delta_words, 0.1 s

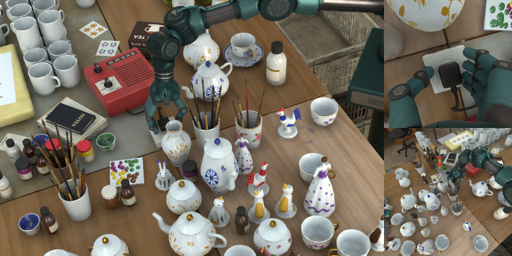R -190 1393 1346, -6 94 -32, -99 -11 -12, 48, tips 0 -34 144, 35 31 146, 12 32 146, -12 32 147, -35 36 147. Camera 2201, -6 72 69, 100 8 0

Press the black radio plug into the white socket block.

R left 3 up 20 tipleft 1 close 1t500500500i500500500m500501500r500500500l500496499
